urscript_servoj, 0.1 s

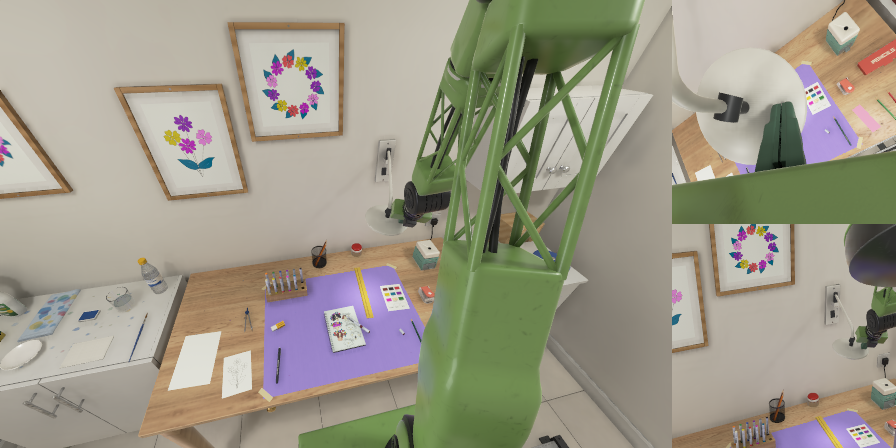R joints 19 19 140 -17 -17 -160, 654 -183 1269, 60 -11 -79, -32 -94 -10, 0. Torso joints 855. Camera 25 177 1790, 77 -16 -61, -20 -98 0
servoj([0.3325, 0.3301, 2.4447, -0.3019, -0.2969, -2.7958])
rq_move(255)
set_torso([0.855])

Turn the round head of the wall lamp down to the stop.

servoj([0.3297, 0.3367, 2.4452, -0.2894, -0.3033, -2.8066])
